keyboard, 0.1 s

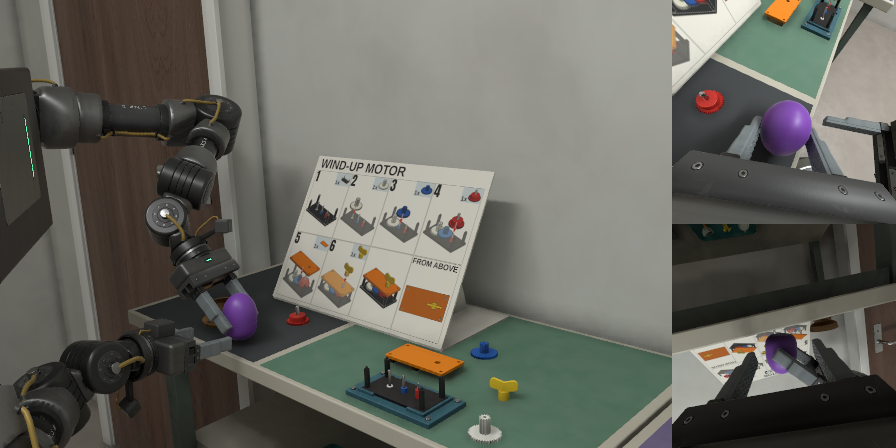R -236 439 1082, 57 17 80, -81 0 58, 76. L -189 425 1135, 56 74 -36, -54 0 -84, 59. Camera 1271, -1 23 97, 100 6 0

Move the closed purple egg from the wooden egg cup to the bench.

L> d1 w1 k1 q1 l2 x8
